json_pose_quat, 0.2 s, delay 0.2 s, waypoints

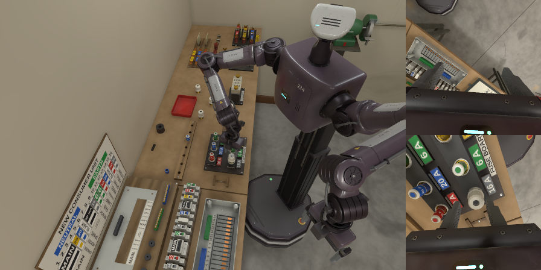R 343 -103 112, 0 0 -100, -54 84 0, 47. L 404 483 469, 0 0 -100, 0 100 0, 110. Base. Camera 771 594 1249, -24 -59 -77, -90 43 -5
{"right": {"position": [0.343, -0.103, 0.112], "rotation": [0.000, -0.279, 0.960, -0.001], "gripper": 0.047}, "left": {"position": [0.404, 0.483, 0.469], "rotation": [0.001, 0.000, -1.000, 0.002], "gripper": 0.110}, "base": [0.000, 0.000, 0.000]}

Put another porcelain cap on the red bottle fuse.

{"right": {"position": [0.345, -0.193, 0.122], "rotation": [0.000, -0.491, 0.871, -0.001]}, "left": {"position": [0.404, 0.481, 0.470], "rotation": [0.000, 0.000, -1.000, 0.001]}, "base": [0.000, 0.000, 0.001]}
